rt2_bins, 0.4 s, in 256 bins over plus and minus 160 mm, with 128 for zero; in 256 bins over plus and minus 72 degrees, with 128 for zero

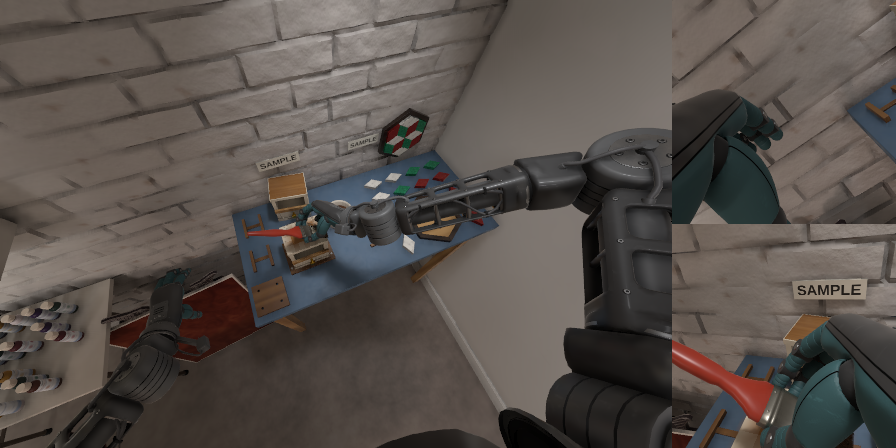R 497 -49 211, 2 66 -75, 100 1 3, 33, tips 15 23 124, 24 71 125, 5 71 125, -10 43 56. L 477 282 132, 39 1 -92, -92 1 -39, 96, tips 15 12 123, 21 -106 124, 4 -106 125, -12 -107 122. Camera 220 -24 738, 44 -18 -88, -38 -93 0

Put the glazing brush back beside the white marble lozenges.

0 129 123 130 128 128 127 208 128 128 128 128 128 128 128 128 128 128 128 128 128 128 128 128 128 128 0 128 128 128 128 128 128 128 128 128 128 128 128
